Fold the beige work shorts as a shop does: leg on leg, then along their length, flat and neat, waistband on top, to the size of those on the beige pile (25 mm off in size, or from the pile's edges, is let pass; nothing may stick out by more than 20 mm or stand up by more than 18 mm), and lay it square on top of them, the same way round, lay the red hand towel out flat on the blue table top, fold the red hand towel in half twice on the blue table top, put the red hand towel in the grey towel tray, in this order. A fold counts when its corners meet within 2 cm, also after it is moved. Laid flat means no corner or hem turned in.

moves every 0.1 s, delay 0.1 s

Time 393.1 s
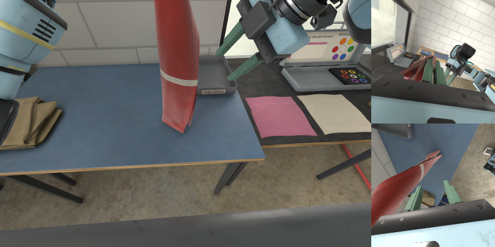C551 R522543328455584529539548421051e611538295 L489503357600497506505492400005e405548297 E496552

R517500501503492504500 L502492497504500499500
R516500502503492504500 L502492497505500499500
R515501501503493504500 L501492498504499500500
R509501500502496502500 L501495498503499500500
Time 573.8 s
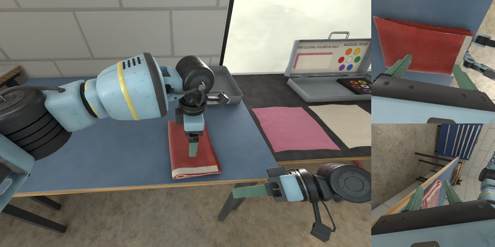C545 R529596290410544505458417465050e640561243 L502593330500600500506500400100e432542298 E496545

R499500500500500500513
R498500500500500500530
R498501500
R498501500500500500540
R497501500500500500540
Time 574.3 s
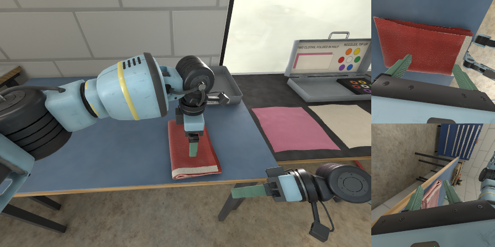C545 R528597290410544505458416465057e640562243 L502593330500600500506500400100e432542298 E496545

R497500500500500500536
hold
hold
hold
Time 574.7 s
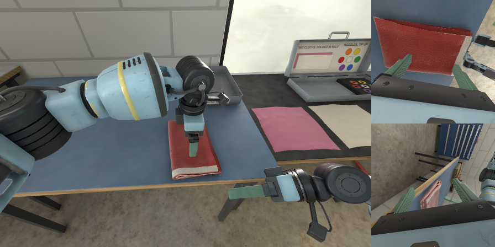C545 R528597290410544505458416465093e639563243 L502593330500600500506500400100e432542298 E496545

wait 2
R500501500 L500499500
L500497500
R500501500e499497500 L500493500e500495499
R500501499e498494499 L500490500e500491498
Re498493499 L500487500e501487498
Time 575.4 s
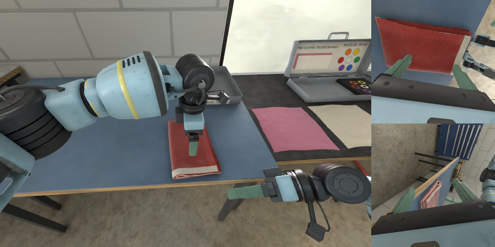C545 R528598291410543505458416465093e639564244 L502592330500600501506501400100e432543298 E496545

Re497494499 L500486500e501486498
Re497493498 L500483500e501483497
R500501500e496492498 L500480500e501480497
Re496492498 L500480500e501480496
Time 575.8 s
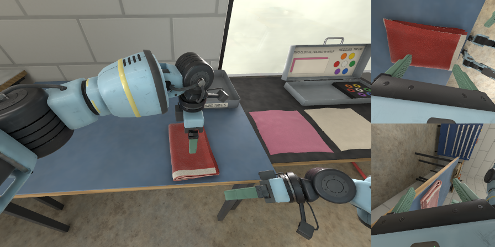C545 R527605292410543505458416465093e638568245 L502592332500600501506501400100e432543299 E496545

R500502499e496492498 L500479500e502480496
Re495491497 L501478500e502478496
Re495491497 L500479500e502478495
Re494491497 L500479500501500500500e501477495
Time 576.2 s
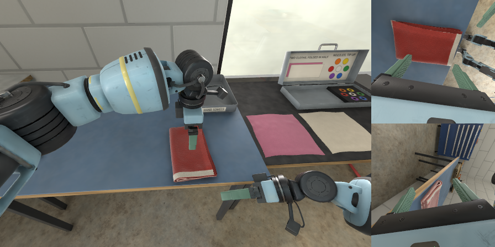C545 R527615296410543505458416465093e636574247 L502592335500600501506501400100e433543301 E496545

R501501499e494491496 L500481500e502478494
Re493490496 L500482500e503478493
Re493490496 L500485500e503480492
R500500500e493492497 L500489500499500500500e503484493
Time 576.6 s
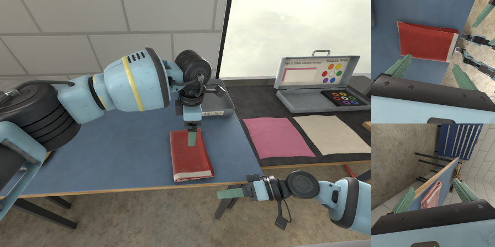C545 R527626301410543505458416465093e633580251 L501594341500600501506501400100e434543303 E496545

Re495494498 L500492500e503488495
R500499500 L500496499e502493497
Le501497498
R500499500 L500499500
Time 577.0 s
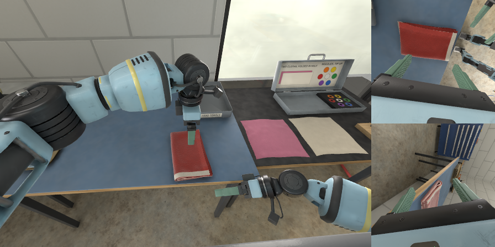C545 R527631304410543505458416465093e631583253 L501597344500600500506500400100e435545305 E496545

hold
hold
L500499500500500500500
L500499500
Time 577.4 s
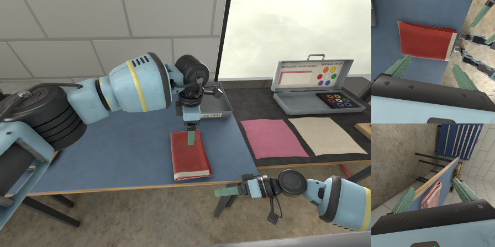C545 R527631304410543505458416465093e631583253 L501598344500600500506500400100e435545305 E496545

R500499500500501500500 L500500501500500500497
R500500500499504500500 L500503503
R500500500499507501500 L500507504500500500496
R500500501499509501500 L500509505
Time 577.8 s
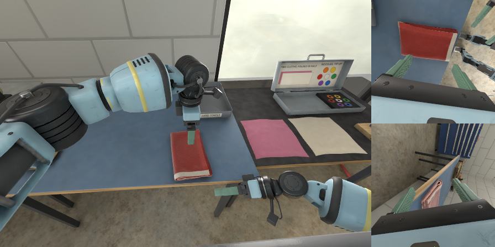C545 R527631304410543509457416468093e631583252 L501599345500600500506500400094e436546305 E496545

R500500501498510501500 L499509506500500500495
R500501501498511501500 L499510506
R500501501498512501500 L500512506500500500495
R500501501498513501500 L500513506
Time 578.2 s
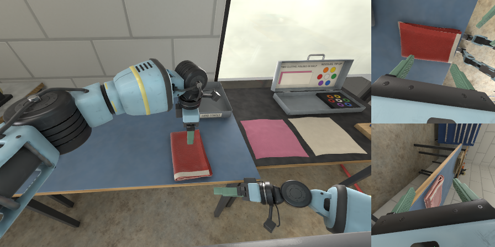C545 R527632305412542523453414478093e633581250 L501604347500600500506500400084e437548304 E496545

R499500500498512501500e503494501 L500512506500500500495
R498500499498510501500e500506490 L500510505
R499500500498509501500e497517479 L500509504
R501501501499509501500 L500508503501500500494
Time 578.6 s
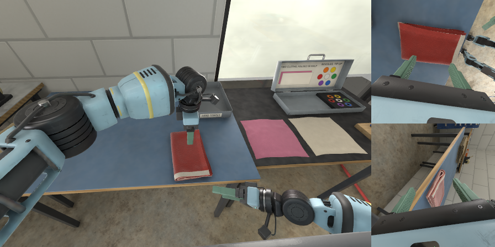C545 R526632304416542535452413488093e633583246 L501608349500600500506500400079e439550304 E496545

R501501501499510501500 L499510504
R500502502498513501500e486530462 L499513506500500500494
R501503502497516501500 L500516506
R502503503497518501500 L500517505500500500494
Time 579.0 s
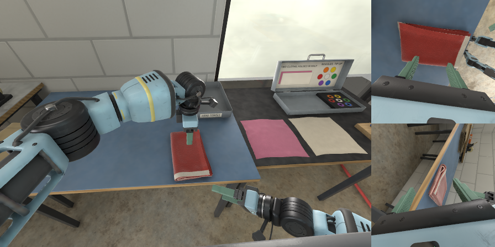C545 R526633305423542548452412499093e627594231 L501614351500600500506500400067e441553304 E496545

R502503503497518501500 L500517505
R501504503497518501500 L499517505500500500495
R500503503497517501500 L500517505
R500504502497517501500 L500517503
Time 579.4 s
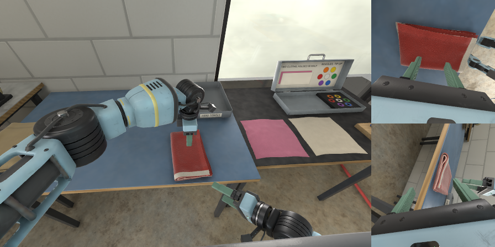C545 R527634306435543563455412514093e615605215 L501620353500600500506500400056e443556303 E496545

R500503502498516501500 L500517502
R499503501498516501503 L499516503
R499503501497515501500e452511474 L500516503
R499504501497514501500 L500515502
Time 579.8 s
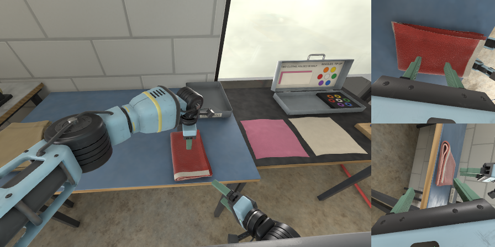C545 R527635307452545576462412529096e590615197 L501628354500600500506500400056e446560302 E496545

R499504502498514501500 L500515502
R499503501498513501500 L499514501
R499502501498509500500e475501492 L500509501
R500500501499504500500e504501503
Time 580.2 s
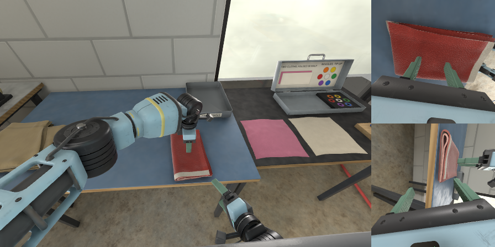C545 R526637308466547581469413538096e573616191 L501634355500600500506500400056e448563301 E496545

Re523501510 L501501500
Re528500513
Re528500515
R499500500e525499514 L500500500500500500497
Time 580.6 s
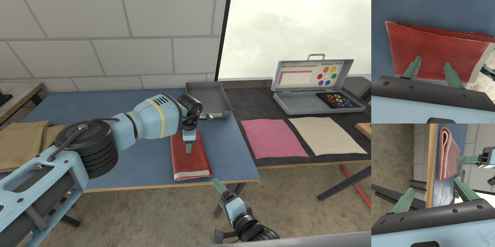C545 R526637308466547582470413538096e580617194 L500634355500600500506500400056e448563301 E496545

R499501500500503500500e506501505 L500504501500500500497
R499502501499508501500e483502494 L500508501
R499503500498509501500 L499511500
R499501500499508500500 L499508501
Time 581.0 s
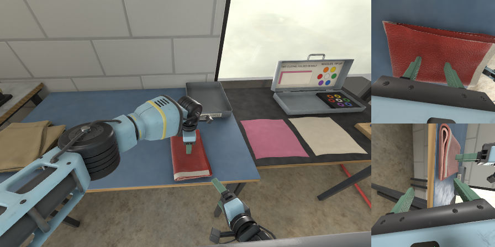C545 R526638308473548584474413542096e580617195 L500637355500600500505500400053e449565301 E496545

R500502500499505500500 L500506500
hold
hold
hold
hold
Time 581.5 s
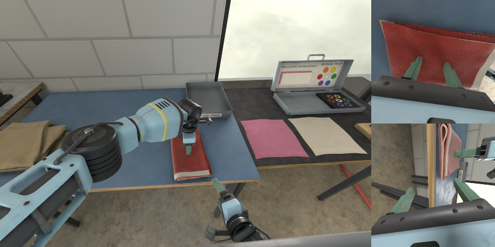C545 R526638308477549584476413543096e575618194 L500639355500600500505500400053e450566300 E496545

hold
hold
L500501500
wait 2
L501501500
hold
L501502499
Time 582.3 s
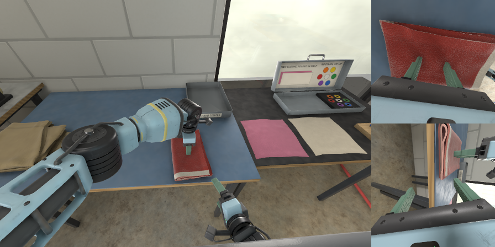C545 R526638308477549584476413543096e575618194 L500639355500600500505500400053e450566300 E496545

L502501498
L505501497
L507501496
L510501494500501500500
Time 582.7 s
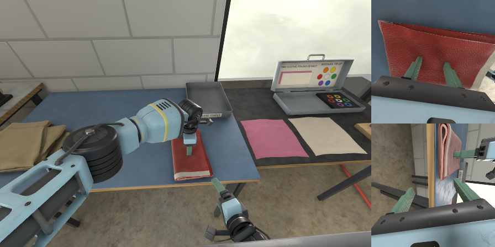C545 R526638308477549584476413543096e575618194 L502639354500600500506500400053e451566300 E496545

L512501492
L513501491500501499500
L513501491500502499500
L513501491500502500500
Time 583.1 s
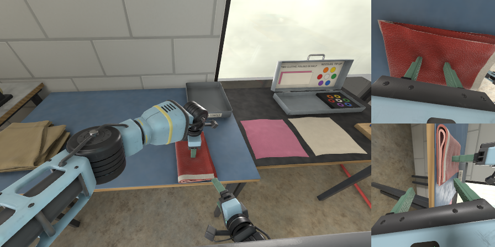C545 R526638308477549584476413543096e575618194 L507640351500600500504500400053e452566300 E496545

L513501491
L514501491500501500500
L513501492
L513501492500501500500
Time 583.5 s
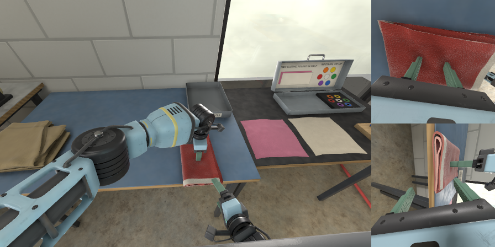C545 R526638308477549584476413543096e575618194 L512640348500600500502500400053e455567299 E496545

L512501492500501500500
L511501492500501500500
L509501494
L507501495499501500500
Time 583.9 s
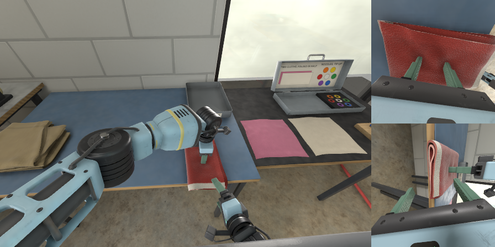C545 R526638308477549584476413543096e575618194 L517640344500600501501501400053e458567298 E496545

L505501497
L504501498
hold
hold
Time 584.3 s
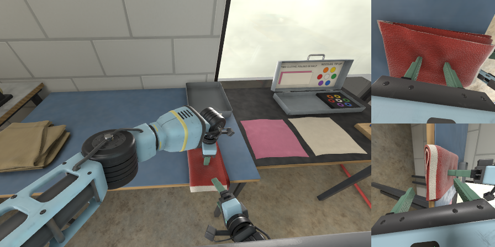C545 R526638308477549584476413543096e575618194 L519640343500600500500500400053e460567297 E496545

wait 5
R499501504
R497503508
R496503510
R496503509
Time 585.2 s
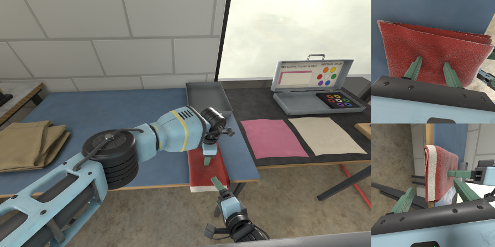C545 R525639310477548584476413543096e574619196 L519640343500600500500500400053e460567297 E496545

R496503509
R496502509
R496501510
R496500511
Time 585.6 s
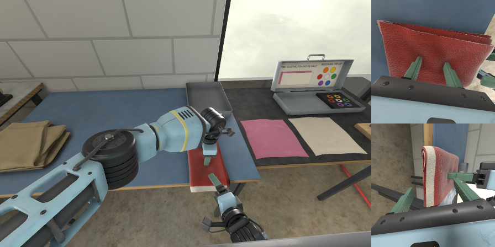C545 R524640314477548584476413543096e572621200 L519640343500600500500500400053e460567297 E496545

R496500512
R496500511
R496500509
R497499506500500499496
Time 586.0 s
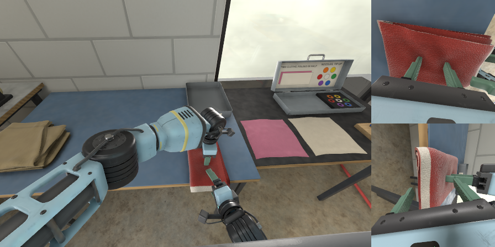C545 R522640319477549584476413543096e570623205 L519640343500600500500500400053e460567297 E496545

R498498504500499497500
R498497502499499496493
R499496500498499495500
R499494499497499494493
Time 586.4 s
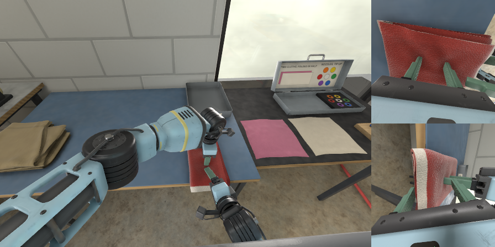C545 R521639320478550584473414544084e569623207 L519640343500600500500500400053e460567297 E496545

R499494499498499494500e500503508
R499496499498499494492
R500498499497499494500
R500497499497499493492 L500501500
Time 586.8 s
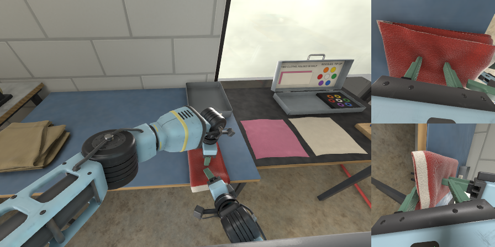C545 R521637320481555582464419546069e569624209 L519640343500600500500500400053e460567297 E496545

R499498498497499493500
R499499498498499494492
R501499499498499494500
R501499499498499495491
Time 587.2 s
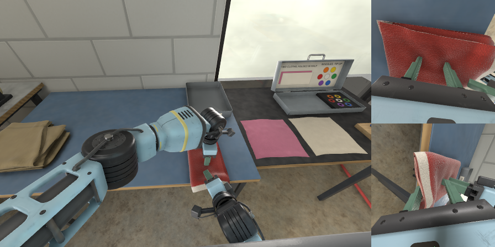C545 R520636319486559579456424549054e567625212 L519640343500600500500500400053e460567297 E496545

R501500498498499496500
R502500498499499497492
R502500499
R502500499499500498492
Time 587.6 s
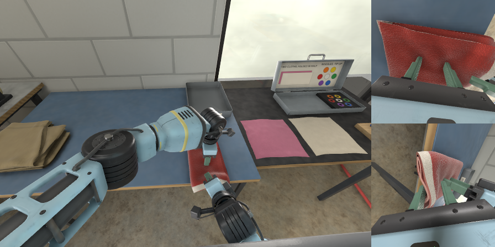C545 R521636318488562578450429549037e567625213 L519640343500600500500500400053e460567297 E496545

R502500499
R502500499499500499500
R502500499500500499500
R501500500
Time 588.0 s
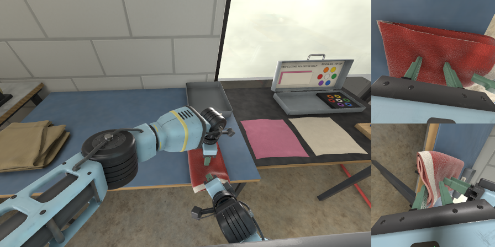C545 R522636318490563577449430550029e567625213 L519640343500600500500500400053e460567297 E496545

hold
hold
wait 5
R500500500502500503503
R500500499505500506505
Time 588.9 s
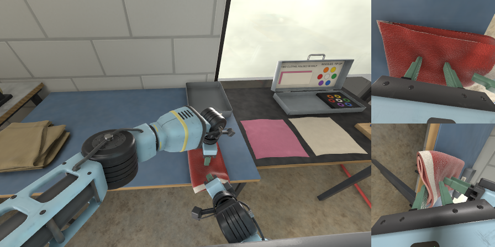C545 R522636318490563577449430550030e567625213 L519640343500600500500500400053e460567297 E496545

R501500498506500507500
R501500498507500508504
R501500498508500509500
R500500498508500510504e510494484
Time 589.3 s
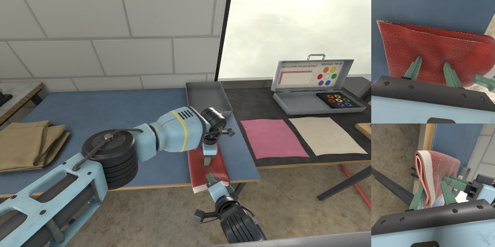C545 R522636317483554583457420543038e571623206 L519640343500600500500500400053e460567297 E496545

R501499498508501510500
R501499498509501510503
R501500497509500510500
R501500496508500510503
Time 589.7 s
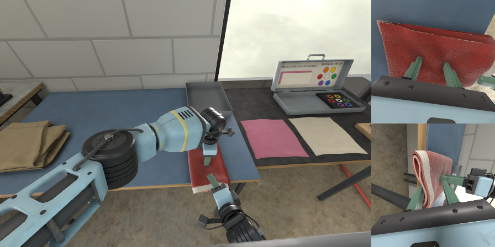C545 R522635316478542588469411534045e572621201 L519640343500600500500500400053e460567297 E496545

R502500497508500509500
R501500498507500508500
R501500499504500505500e501498495
Re507500502
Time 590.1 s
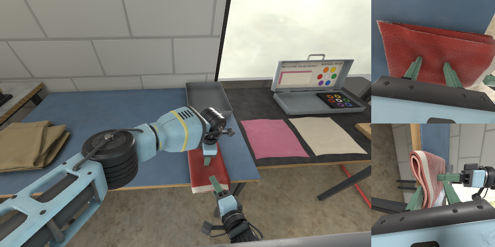C545 R523635315473528592481405523048e571619195 L519640343500600500500500400053e460567297 E496545

Re510501505
R500499499502501502503e503499500
R500499498504501505500
R500500498504500504500
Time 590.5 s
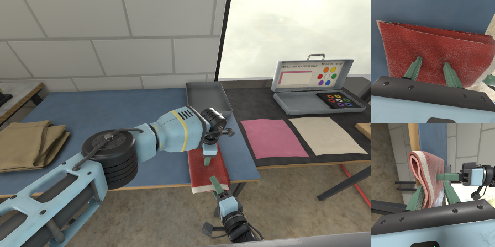C545 R523635315473524593485403521051e573618194 L519640343500600500500500400053e460567297 E496545

hold
hold
hold
hold
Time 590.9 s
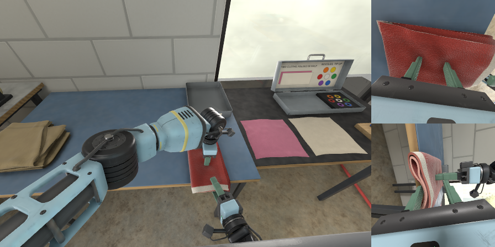C545 R523635315472521594487402518051e572618193 L519640343500600500500500400053e460567297 E496545

L499501501
L499501502
L498501503
L497501505
L496501507
L496501508
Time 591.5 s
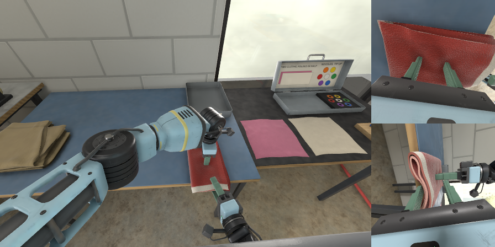C545 R523635315472521594487402518051e571618193 L519640344500600499500499400053e460567297 E496545

L495501509501500500500
L495501509
L495501508
L497502506
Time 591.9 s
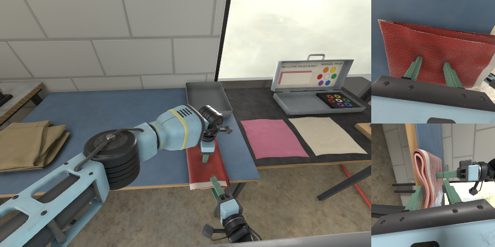C545 R523635315472521594487402518051e572618193 L517640347500600500500500400053e461566297 E496545

hold
L498501503
hold
hold
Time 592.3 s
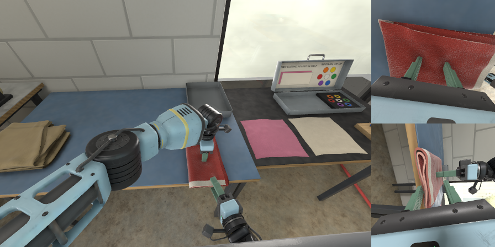C545 R523635315472521594487402518051e572618193 L517640347500600500499500400053e462566297 E496545

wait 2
Re506501503
hold
R500501501500500501503e508501504
R499503500e503500501
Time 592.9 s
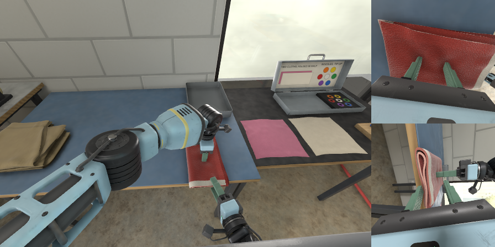C545 R523635315472521594487402518051e573618194 L517640347500600500499500400053e462566297 E496545

R499505499e496499497
R498506498
R497505499
R497503502 L498502501
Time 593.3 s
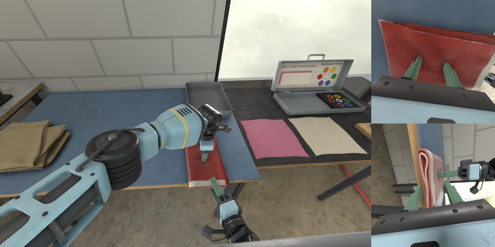C545 R523637314472521594488402518054e572618193 L517640348500600500499500400053e462566297 E496545

R497501504
R497501506
R497500507
R498500505
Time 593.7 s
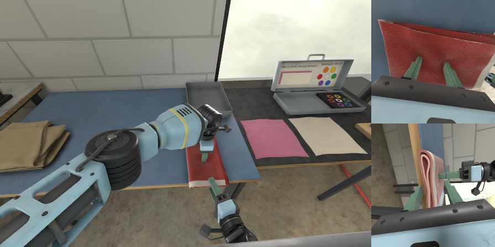C545 R521637316472521594488402518054e571619196 L517640347500600500499500400053e462566297 E496545

R499499503
R499497501
R500496500
R500497500
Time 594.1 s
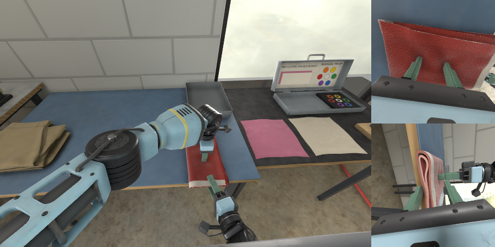C545 R521637317472521594488402518054e571620197 L517640347500600500499500400053e462566297 E496545

hold
hold
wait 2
L498502500
L499502498
